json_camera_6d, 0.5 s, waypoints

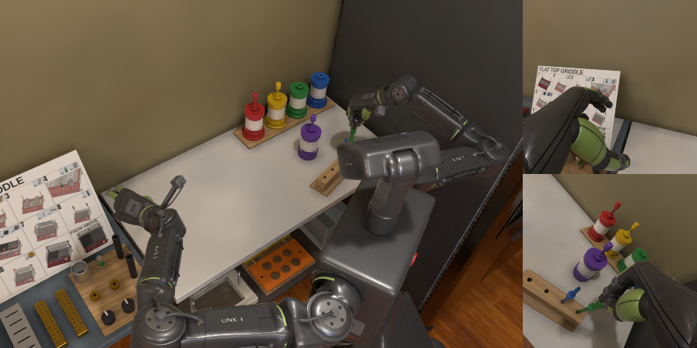R 301 -156 1653, -6 66 75, -82 -46 34, 0, tips 15 48 122, 24 51 125, 6 50 124, -10 40 64, -21 39 57. L -323 64 1336, -13 1 99, 91 39 12, 80, tips 15 1 124, 23 -95 125, 6 -94 125, -10 -40 66, -22 -39 60. Base. Camera 2148, 5 -66 -75
{"right": {"position": [0.301, -0.156, 1.653], "rotation": [-0.573, 0.595, -0.564, -0.817, -0.464, 0.342], "gripper": 0.000, "thumb": [0.015, 0.048, 0.122], "index": [0.024, 0.051, 0.125], "middle": [0.006, 0.050, 0.124], "ring": [-0.010, 0.040, 0.064], "little": [-0.021, 0.039, 0.057]}, "left": {"position": [-0.323, 0.064, 1.336], "rotation": [0.389, -0.919, 0.060, 0.912, 0.393, 0.118], "gripper": 0.080, "thumb": [0.015, 0.001, 0.124], "index": [0.023, -0.095, 0.125], "middle": [0.006, -0.094, 0.125], "ring": [-0.010, -0.040, 0.066], "little": [-0.022, -0.039, 0.060]}, "base": [0.000, 0.000, 0.000]}

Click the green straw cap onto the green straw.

{"right": {"position": [0.301, -0.137, 1.668], "rotation": [-0.584, 0.587, -0.561, -0.810, -0.470, 0.351], "gripper": 0.000, "thumb": [0.020, 0.077, 0.106], "index": [0.019, 0.035, 0.118], "middle": [0.004, 0.036, 0.115], "ring": [-0.010, 0.041, 0.060], "little": [-0.021, 0.040, 0.054]}, "left": {"position": [-0.322, 0.066, 1.333], "rotation": [0.387, -0.920, 0.065, 0.913, 0.392, 0.114], "gripper": 0.081, "thumb": [0.015, 0.001, 0.124], "index": [0.024, -0.095, 0.125], "middle": [0.006, -0.095, 0.125], "ring": [-0.010, -0.040, 0.066], "little": [-0.021, -0.039, 0.059]}, "base": [0.000, 0.000, 0.000]}
